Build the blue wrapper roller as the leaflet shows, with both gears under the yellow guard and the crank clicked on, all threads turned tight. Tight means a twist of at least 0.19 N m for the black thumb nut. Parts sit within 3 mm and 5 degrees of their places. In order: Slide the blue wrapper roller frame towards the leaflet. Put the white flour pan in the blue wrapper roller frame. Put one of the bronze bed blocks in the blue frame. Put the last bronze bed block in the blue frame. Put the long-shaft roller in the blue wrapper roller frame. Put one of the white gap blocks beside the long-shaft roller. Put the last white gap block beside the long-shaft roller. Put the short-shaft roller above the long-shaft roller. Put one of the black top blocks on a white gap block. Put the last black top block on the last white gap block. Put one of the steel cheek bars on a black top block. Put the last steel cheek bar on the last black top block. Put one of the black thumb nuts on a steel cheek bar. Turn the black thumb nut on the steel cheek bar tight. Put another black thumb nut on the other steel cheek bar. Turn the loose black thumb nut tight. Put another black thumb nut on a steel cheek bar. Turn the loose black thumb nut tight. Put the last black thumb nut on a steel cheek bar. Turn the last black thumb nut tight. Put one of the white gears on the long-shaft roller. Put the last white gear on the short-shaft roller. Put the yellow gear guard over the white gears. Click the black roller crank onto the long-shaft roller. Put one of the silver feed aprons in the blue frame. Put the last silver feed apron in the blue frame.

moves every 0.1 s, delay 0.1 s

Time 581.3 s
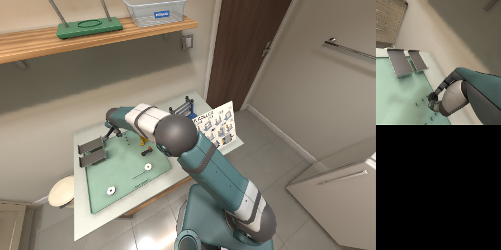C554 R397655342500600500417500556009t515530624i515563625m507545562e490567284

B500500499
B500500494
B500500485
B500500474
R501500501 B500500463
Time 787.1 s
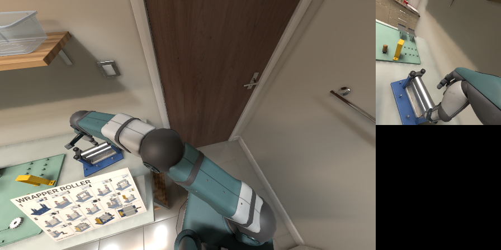C554 R376643323495600493415500553038t515510625i515583626m506543574e482572277

B444505413
B444505414
B443505414
B443505413
B444505414
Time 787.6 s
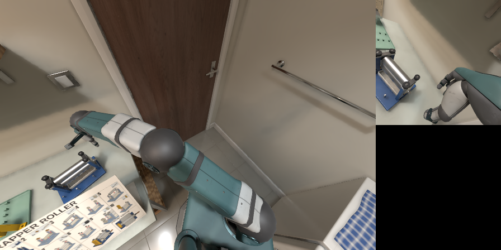C554 R376643323495600493415500553038t515510625i515583626m506543574e482572278

B445505415
B446505417
B448505420
B449505423
B452504427
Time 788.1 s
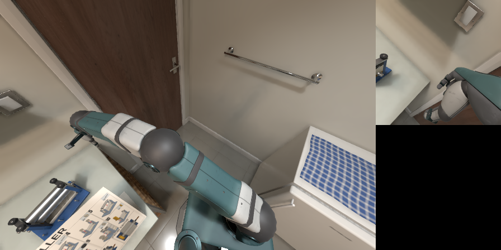C554 R376643323495600493415500553038t515510625i515583626m506543574e482572278

B454504431
R500500500 B457504435
B460503440
B464503447
R500500500 B468503453
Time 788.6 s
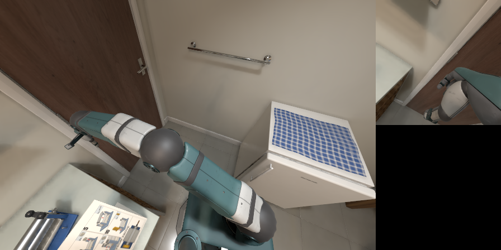C554 R376643323495600493415500553038t515510625i515583626m506543574e482572278

B471502459
R500500500 B475502467
B479501473
B484501479
R500500501 B488501484
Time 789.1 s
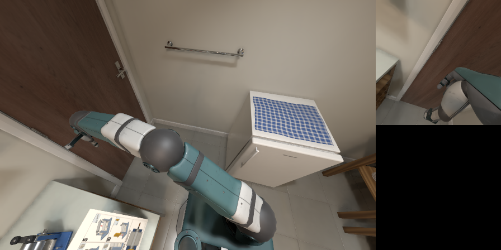C554 R376643323495600493415499552038t515510625i515583626m506543574e483572278

R500500499 B492501489
R500500499
B497501499
B493501498
B486501499
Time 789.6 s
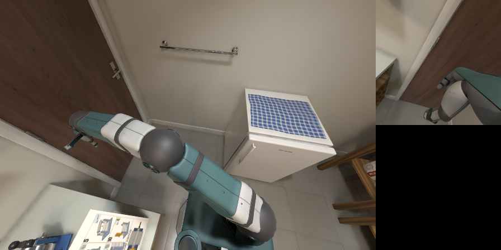C554 R375643322495600493415500552038t515510625i515583626m506543574e482572277

B480501503
B473501507
B467500509
B462500512
B457499512
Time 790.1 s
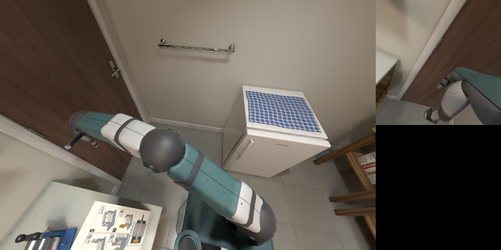C554 R375643322495600493415500552038t515510625i515583626m506543574e482572277

B451499512
B446499512
B441499510
B438498510
B434498510
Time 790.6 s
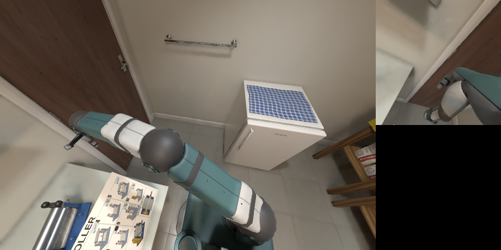C554 R375643322495600493415500552038t515510625i515583626m506543574e482572277

B431498508
B428498506
B426498505
B424498504
B424498503
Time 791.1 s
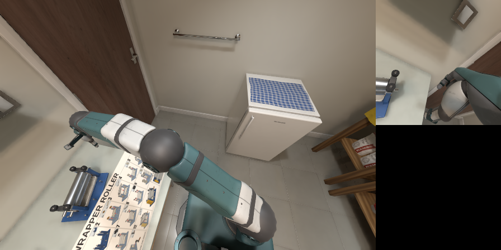C554 R375643322495600493415500552038t515510625i515583626m506543574e482572277

B423498502
B423498501
B423499501
B425499501
B425499501
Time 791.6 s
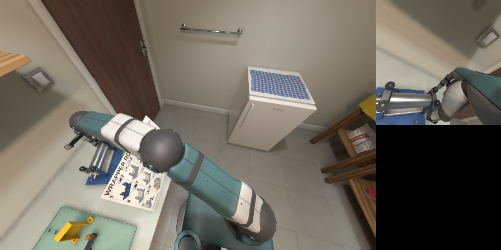C554 R375643323495600493415500552038t515510625i515583626m506543574e483572278

B428499501
B430499501
B434499501
B437499501
B441499501
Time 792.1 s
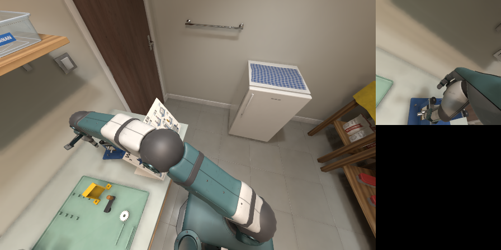C554 R375643323495600493415500552038t515510625i515583626m506543574e482572277

B445499501
B450499500
B455500499
B461500499
B466500499
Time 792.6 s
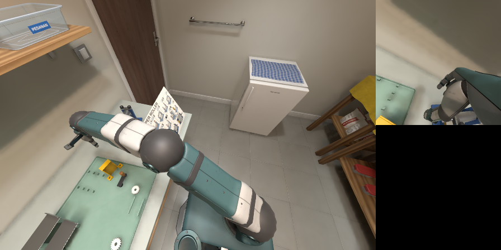C554 R375643323495600493415500552038t515510625i515583626m506543574e483572278

B472500500
B478500499
B485500500
B491500500
hold
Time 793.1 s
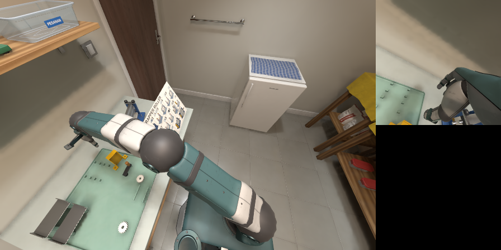C554 R375643323495600493415499552038t515510625i515583626m506543574e483572278

hold
hold
hold
R511509494499503502500 B500500500
R523518488497506503500
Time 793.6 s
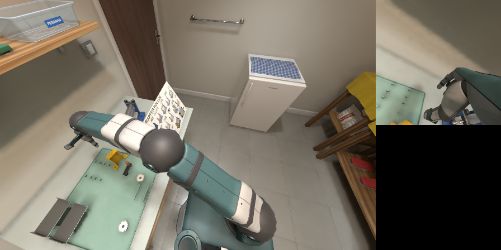C554 R375643322495600493415500552038t515510625i515583626m506543574e482572277

R534525483495508504500
R537529481495509505500
R539532480494509505500
R539532480494509505500
R539532480494509505500
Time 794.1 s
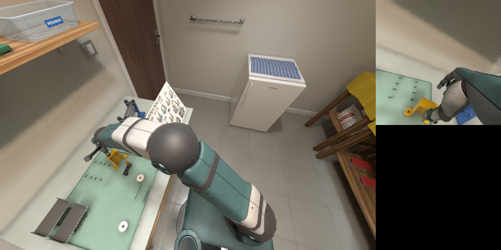C554 R391656314486598487423497564038t515510625i515583626m506543574e491560273

R539532479494509505500
R539532479494509505500
R539532479494509506500
R539532480494509505500
R538532480494508505500
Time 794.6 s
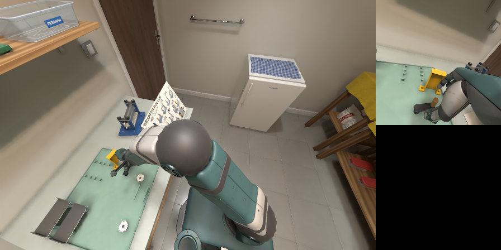C554 R411673303473594480435497576038t515510625i515584626m506543574e495556271

R536533481494508505500
R531534483495507504500
R519532490497504502500
R507528496
R501518499
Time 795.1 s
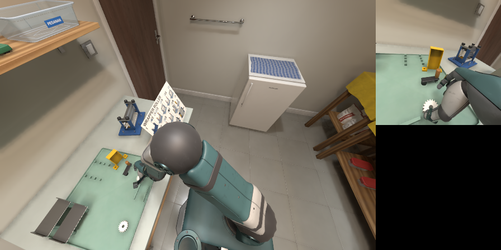C554 R427689295462589475444500583038t515510625i515584626m506543574e491561274

R500507500500500500500
R501500500
hold
hold
hold
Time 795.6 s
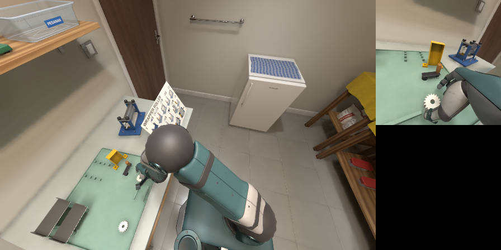C554 R427694294462589475445500583038t515510625i515583626m506543574e488564275

hold
R500512500
R499522499
R499518499
hold
R501500500
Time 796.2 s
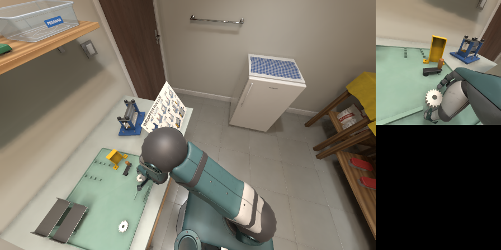C554 R427700294463589475444500583038t515510625i515583626m506543574e485569276

hold
Rt501505500i500496500
hold
Rt500505500i500496500
Rt500504500i500495500
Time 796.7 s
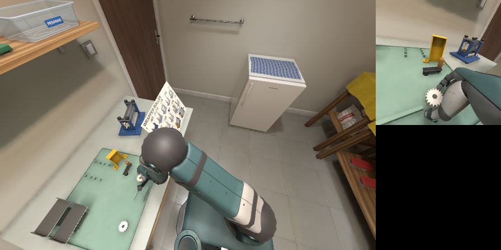C554 R427700294462589475444500583034t515513625i515581626m506543574e484569277

Rt500503500i500495500
Rt500504500i500495500
Rt500504500i500494500
Rt500504500i500494500
Rt500505500i500494500
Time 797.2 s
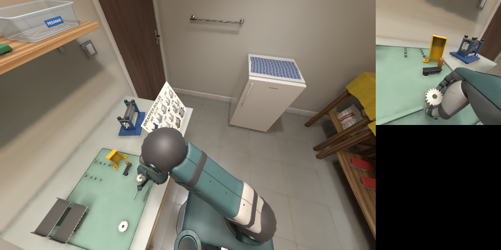C554 R427700294462589475444500583025t515518625i515574626m506543574e484569277

Rt500501500i500498500
Rt500506498i500493498m500500499
Rt500512497i501487496m500500497
Rt501517496i502483495
Rm500500497
Ri502485497m500500497
Rm500500497
Rm500500497
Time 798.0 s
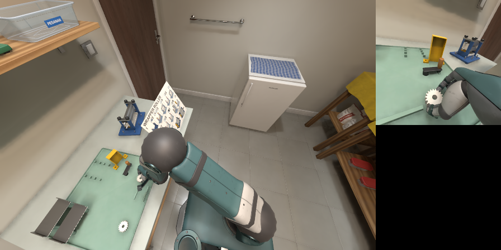C554 R427700294462589475444500583021t515520624i515570625m506543570e484569277

R500497500
R501485500i502485496m500500497
R504471498
R514463494m500500497
R524462490
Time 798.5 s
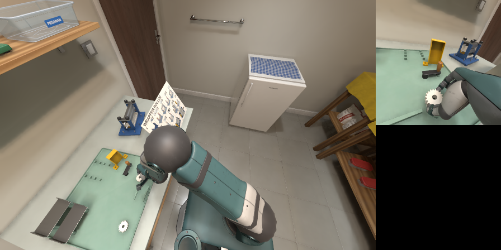C554 R428694294462589475444500583021t515521624i515570625m506544566e488564275

R527469489
R524477490m500501498
R514488494
R505496497
hold
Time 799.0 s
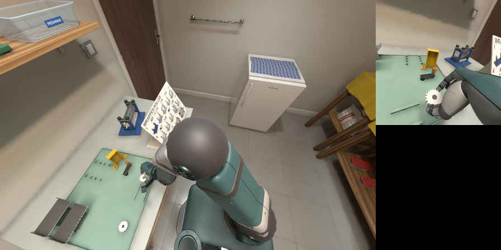C554 R438680290462589476445499583021t515521624i515570625m507544563e501551269

hold
B500500499
B500500492
B500500479
R500500501 B500500463
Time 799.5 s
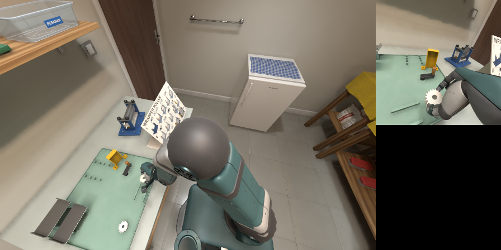C554 R439680290462589475445500583021t515521624i515570625m507545562e501551269

R501500501 B500500449
R501500501 B500500437
R501500501500501500500 B500500429
B500500425
B500500425
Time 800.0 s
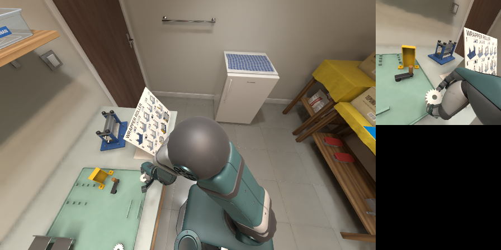C554 R439680290462589475445500584021t515521624i515570625m507545562e501551269

R500499500500500500500 B500500427
B500500433
R500500500 B500500443
B500500456
R500500499 B500500470
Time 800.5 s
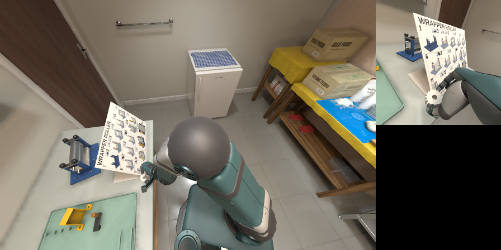C554 R439680290462589475445500584021t515521624i515570625m507545562e501551269

B499500486
R500500499 B496500503
B487500521
B477499538
R499499497 B467498553
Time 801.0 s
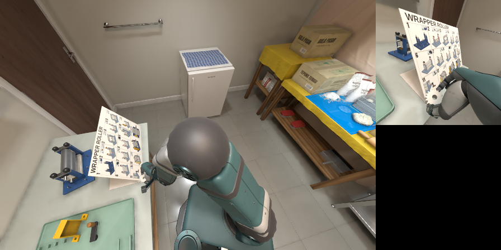C554 R439680289462589475445500584021t515521624i515570625m507545562e501551268

B460498563
B456497567
B455497570
B457497567
R501500500500500500500 B462498559
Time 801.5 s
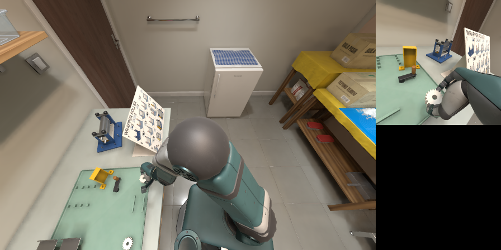C554 R439680289462589475445500583021t515521624i515570625m507545562e501551269

B469498548
B479499533
B490500516
R501500502
hold
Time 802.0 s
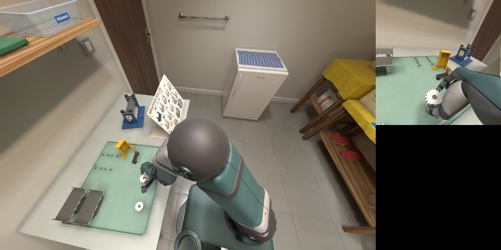C554 R439680290462589475445500584021t515521624i515570625m507545562e501551270

hold
hold
hold
hold
R496491507503498500500
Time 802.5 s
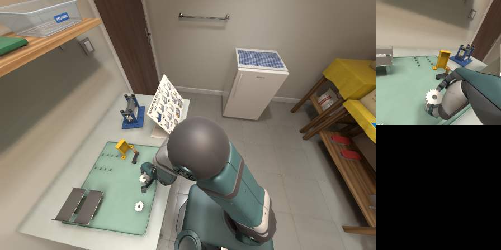C554 R439680290462589475445500584021t515521624i515570625m507545562e501551269

R491483516507496499500
R486484526512493499500
R482489533515491498500
R479492537517490498500
R480493538517490498500
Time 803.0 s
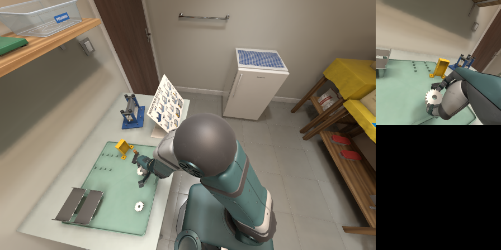C554 R433675300466593486437489577021t515521624i515570625m507545562e503550270

R481493538517491497500
R482494537517491497500
R481493537518491497500
R481493536518491496500
R481493536518491496500
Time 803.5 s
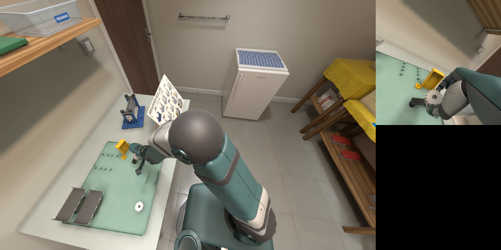C554 R423672320471595510424471559021t515521624i515570625m507545562e500554276

R482494536517492496500
R482495535517492496500
R482494534518492495500
R482494534518492495500
R482494534518493495500
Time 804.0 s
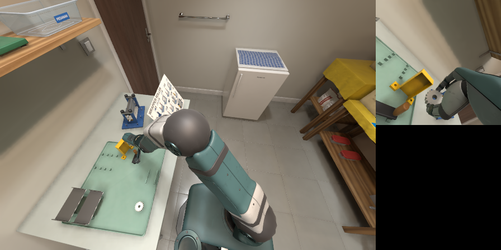C554 R413668339476590535414463536021t515521624i515570625m507545562e496561282

R482495534518493495500
R482495534518493494500
R482495534518493494500
R482495534518494494500
R482496533518494494500
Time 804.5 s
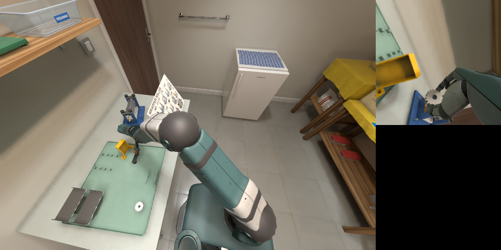C554 R403665358479578560407465512021t515521624i515570625m507545562e491569289

R482496533518494493500
R482496533518495493500
R483497533518495494500
R483504532517496494500
R484513529516496494500
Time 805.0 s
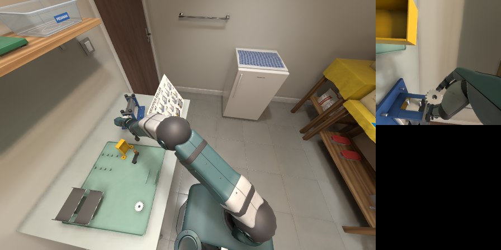C554 R394662376480557579403476493021t515521624i515570625m507545562e487582295

R489525519511497496500
R495533509506499498500
R499537502t503516497
R500536500
R500534499
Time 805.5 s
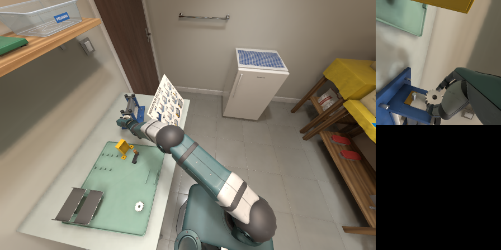C554 R389675385481545587402485486021t515521624i515570625m507545562e482600300

R500529499
R500518499
hold
Rt500516497
hold
